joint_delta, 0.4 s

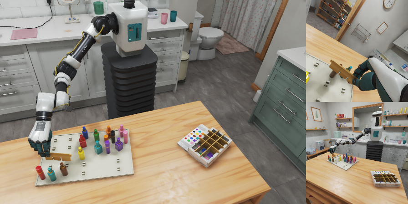R joints 19 49 79 30 -49 21, 541 -611 114, 27 -11 -96, 87 -39 29, 0, tips 15 40 125, 23 55 125, 6 53 126, -9 40 59, -21 40 54. Torso joints 386. Base. Camera 1255 -515 923, -67 38 -64, 45 89 6

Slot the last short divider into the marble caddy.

R577350577207279686500t502517494i499493498m499491495r500501498l500501498 B500500500
